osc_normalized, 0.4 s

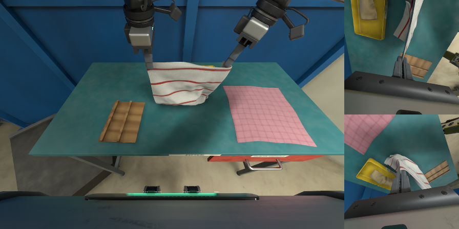R 478 -191 1083, 3 28 -96, -85 51 12, 2. L 475 75 1078, 11 0 -99, -99 0 -11, 2. Base. Head 0 55. Camera 112 0 1298, 57 0 -82, 0 -100 0

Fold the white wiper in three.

[-0.188, 0.013, -0.178, -0.047, -0.047, 0.145, 1.00, -0.192, 0.005, -0.180, -0.007, -0.029, -0.001, 1.00, 0.000, 0.000, 0.000, 0.000, 0.000]
